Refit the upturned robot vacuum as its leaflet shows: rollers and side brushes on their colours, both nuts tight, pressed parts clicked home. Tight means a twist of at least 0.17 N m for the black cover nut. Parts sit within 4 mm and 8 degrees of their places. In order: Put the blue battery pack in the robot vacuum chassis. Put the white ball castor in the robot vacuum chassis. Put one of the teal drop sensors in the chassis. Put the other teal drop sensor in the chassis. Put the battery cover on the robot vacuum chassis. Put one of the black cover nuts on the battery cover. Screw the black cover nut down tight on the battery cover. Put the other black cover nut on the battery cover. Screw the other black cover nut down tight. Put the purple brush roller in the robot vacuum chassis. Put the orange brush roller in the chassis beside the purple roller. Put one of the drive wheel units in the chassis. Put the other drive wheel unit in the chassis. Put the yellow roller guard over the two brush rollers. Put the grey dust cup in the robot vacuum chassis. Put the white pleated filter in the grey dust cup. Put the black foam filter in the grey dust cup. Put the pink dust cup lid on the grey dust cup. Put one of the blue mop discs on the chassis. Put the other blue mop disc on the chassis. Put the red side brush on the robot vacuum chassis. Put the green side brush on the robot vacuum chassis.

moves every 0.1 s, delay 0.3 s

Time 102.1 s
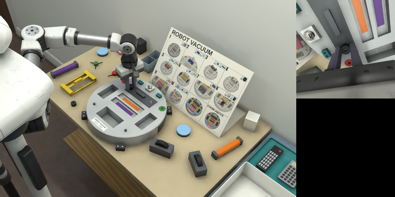C546 R483760522500600499415500448022e393694520

R500500500500523500500
R500500501500523500500
R500500501500523500500
R500500501500523500500
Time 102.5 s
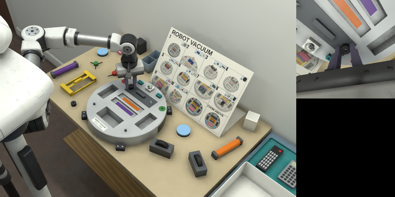C546 R483760522500600499402500480022e393695521

R500500500500500500500
hold
hold
hold
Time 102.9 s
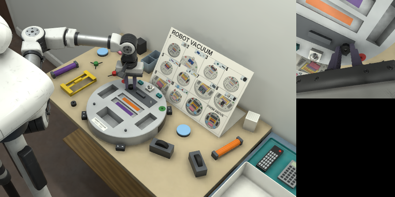C546 R483760522500600499401500511022e393695521

hold
R500500500500501500500
R500500500500506500500
R500500500500511500500
R500500500500514500500
R500500500500516500500
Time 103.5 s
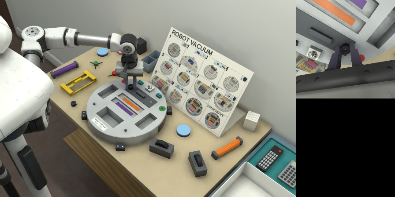C546 R483760522500600499400500502022e393695521

R500500500500516500500
R500500500500514500500
R500500500500509500500
hold
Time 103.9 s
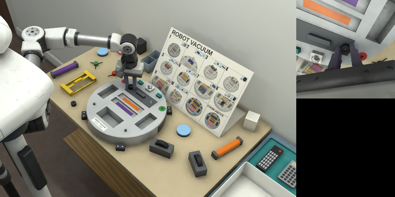C546 R483760522500600499402500521022e393695521

hold
R500500500500501500510
R500500500500501500507
hold
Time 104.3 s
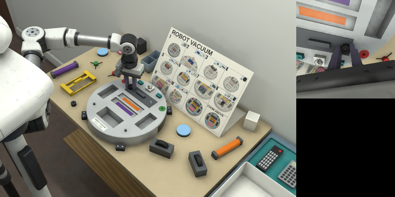C546 R483760522500600499406500533022e393696521

hold
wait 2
R500498500
R499488500
R496478499500497500500
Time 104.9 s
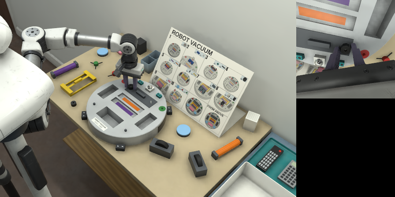C546 R483760522500600499406500534029e393696521

R481479496500488500500
R465487494500479500505
R456495494500475500500
R455500493500473500508
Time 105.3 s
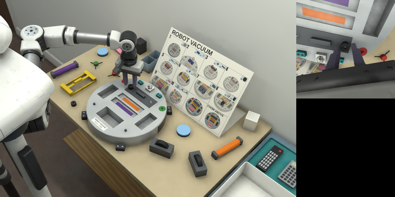C546 R482755522500600499405500533029e392693520

R455502492500473500500
R455502492500473500508
R455502493499473501500
R455503493499473501500
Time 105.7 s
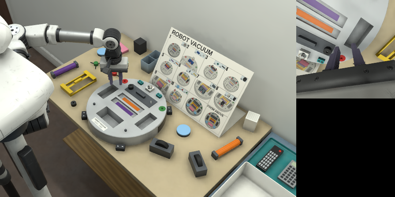C546 R465752519500600500400500498032e375690515

R455504493500473500500
R454506493500473500504
R454510493500473500500
R456516493500474501500
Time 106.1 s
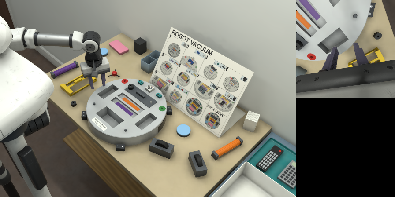C546 R446753515500600500409500458040e356688504

R465523494500479501500
R475528495499485500500
R485525498500491500500e489514489
R493519499500496500500e495512496
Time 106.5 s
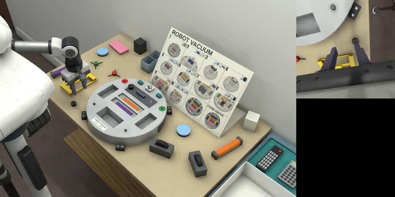C546 R426757512500600500433501426044e339688489

R498511499e499507500
hold
hold
hold
